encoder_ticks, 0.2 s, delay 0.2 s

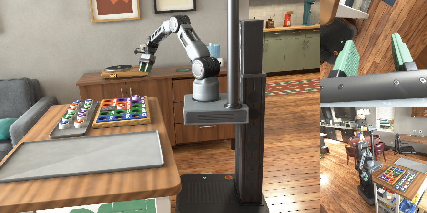R joints 52 37 80 26 70 71, 442 -365 947, 29 30 -91, 72 -69 0, 55. Torso joints 440. Base. Camera 128 1599 1291, 11 -95 -29, -99 -10 -7
2642,2464,2953,2345,2841,2859,55,440,0,0,2048

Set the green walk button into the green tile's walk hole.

2643,2464,2954,2345,2841,2858,55,440,34,2,2129
